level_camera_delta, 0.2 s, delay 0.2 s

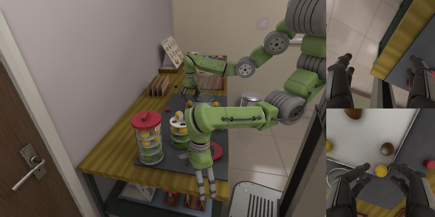R 137 555 1084, 0 100 0, -97 0 -23, 46, tips 18 -31 147, 18 31 147, -18 31 146, -18 -31 146. L 83 544 438, 0 100 0, -20 -1 98, 126, tips 18 74 147, 18 -74 147, -18 -74 147, -18 74 147. Base. Camera 632, -4 50 87, 100 8 0

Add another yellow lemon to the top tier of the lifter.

R498534500500500500501t500499500i500500500m500501500r500500500 L500500500
